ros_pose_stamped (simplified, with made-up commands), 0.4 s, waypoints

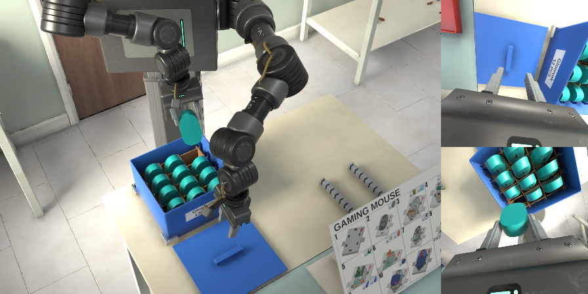R 349 91 1089, 0 11 -99, 23 -97 -11, 54. L 648 203 980, -1 -12 -99, -89 -45 6, 46. Base. Camera 1386 206 2078, -68 -1 -73, 0 100 -2
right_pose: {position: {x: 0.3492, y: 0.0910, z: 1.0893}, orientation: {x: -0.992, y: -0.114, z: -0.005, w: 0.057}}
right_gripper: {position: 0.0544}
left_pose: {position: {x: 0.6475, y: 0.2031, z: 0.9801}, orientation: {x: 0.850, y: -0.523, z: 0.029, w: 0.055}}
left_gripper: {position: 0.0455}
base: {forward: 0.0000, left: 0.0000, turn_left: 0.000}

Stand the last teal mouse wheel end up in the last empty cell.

right_pose: {position: {x: 0.3415, y: 0.0955, z: 1.0640}, orientation: {x: -0.963, y: -0.268, z: 0.001, w: -0.001}}
right_gripper: {position: 0.0445}
left_pose: {position: {x: 0.6560, y: 0.2062, z: 0.9248}, orientation: {x: 0.873, y: -0.488, z: -0.001, w: 0.002}}
base: {forward: 0.0001, left: 0.0000, turn_left: 0.000}
